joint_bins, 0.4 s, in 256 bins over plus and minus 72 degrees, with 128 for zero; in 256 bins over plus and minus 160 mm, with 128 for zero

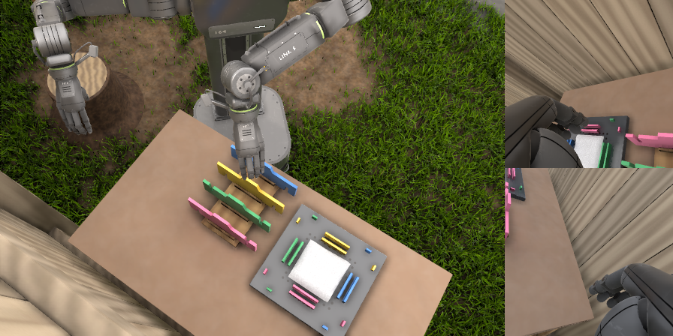R joints -61 69 89 126 87 -81 16, 354 -446 289, 0 0 -100, 100 0 0, 81, tips 13 -10 103, 18 89 104, 3 90 105, -11 90 102, -24 88 86. L joints 127 3 -114 80 94 -67 76, 565 -66 336, 0 0 -100, -100 0 0, 81, tips 13 10 103, 18 -89 104, 3 -90 105, -11 -90 102, -24 -88 86. Torso joints 713. Base. Camera 979 -117 1249, -38 7 -92, 17 99 0

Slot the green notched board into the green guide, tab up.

128 128 128 128 128 128 128 255 128 128 128 128 128 128 128 128 128 128 128 128 128 128 128 128 128 128 128 128 128 128 255 128 128 128 128 128 128 128 128 128 128 128 128 128 128 128 128 155 170 112
